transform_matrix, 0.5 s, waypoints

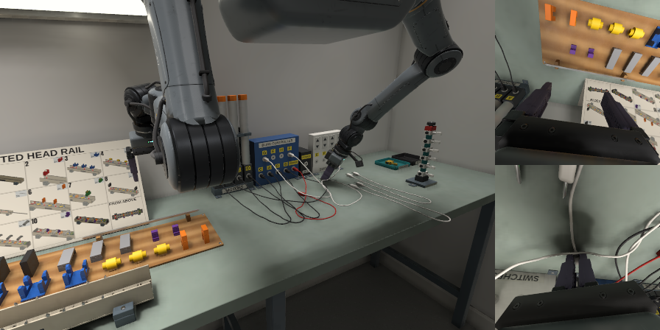R 385 -401 25, 37 23 -90, -53 85 0, 12. L 314 290 203, 25 0 -97, 0 100 0, 94. Base. Camera -411 326 428, 87 -39 -31, -42 -91 -5
right matrix: -0.761 -0.533 0.369 0.385 -0.480 0.846 0.231 -0.401 -0.436 -0.001 -0.900 0.025; gripper: 0.012
left matrix: -0.969 -0.002 0.248 0.314 -0.003 1.000 -0.003 0.290 -0.248 -0.004 -0.969 0.203; gripper: 0.094
base: 0.000 0.000 0.000

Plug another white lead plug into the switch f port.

right matrix: -0.889 -0.157 0.429 0.425 -0.142 0.988 0.068 -0.457 -0.434 0.000 -0.901 0.068; gripper: 0.000
left matrix: -0.969 -0.002 0.248 0.314 -0.003 1.000 -0.004 0.290 -0.248 -0.004 -0.969 0.203
